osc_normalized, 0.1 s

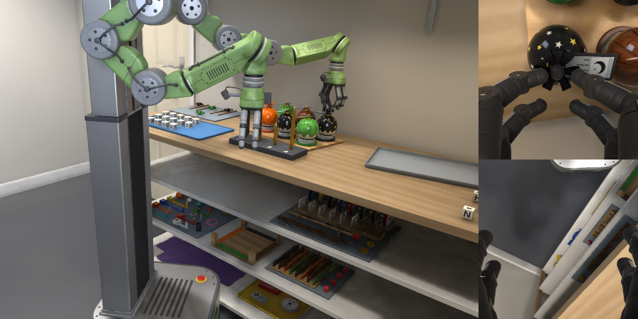R 349 -169 160, 0 0 -100, 0 100 0, 126, tips 18 -74 147, 18 74 147, -18 74 147, -18 -74 147. L 642 418 156, -1 0 -100, -71 70 1, 22, tips 19 20 146, 18 -18 146, -18 -20 147, -18 20 147. Base. Camera 434 -1280 478, -10 94 -33, 99 12 4

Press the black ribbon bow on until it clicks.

[0.000, 0.000, 0.000, 0.000, 0.000, 0.000, -1.00, 0.000, 0.000, 0.000, 0.000, 0.000, 0.000, 0.000, 0.000, 0.000, 0.000, 0.000, 0.000, 0.001, 0.001, 0.025, 0.000, 0.000, 0.000, 0.54, 0.000, 0.000, 0.000, 0.000, 0.000, 0.000, 0.000, 0.000, 0.000, 0.000, 0.000, 0.000, 0.000, 0.000, 0.000]
